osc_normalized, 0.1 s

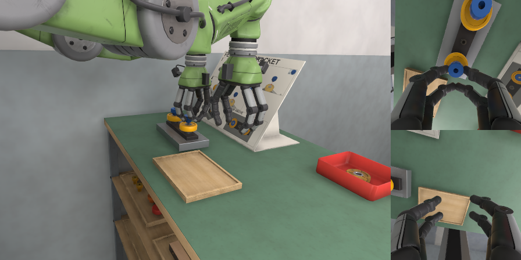R 500 -178 136, 0 0 -100, -24 -97 0, 54, tips 18 -35 146, 18 35 146, -18 35 146, -18 -35 146. L 589 -1 92, 0 0 -100, 98 -18 0, 22, tips 18 19 147, 18 -19 147, -18 -6 142, -18 6 142. Base. Camera -46 -425 323, 79 51 -33, 56 -83 5

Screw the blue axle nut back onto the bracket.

[0.000, 0.000, 0.000, 0.000, 0.000, 0.000, 0.13, 0.000, 0.000, 0.000, 0.000, 0.000, 0.000, 0.000, 0.000, 0.000, 0.000, 0.000, 0.000, -0.018, 0.012, 0.001, 0.000, 0.000, -0.334, 0.89, 0.000, 0.000, 0.000, 0.000, 0.000, 0.000, 0.000, -0.006, 0.000, 0.000, 0.008, 0.001, 0.000, 0.000, 0.000]
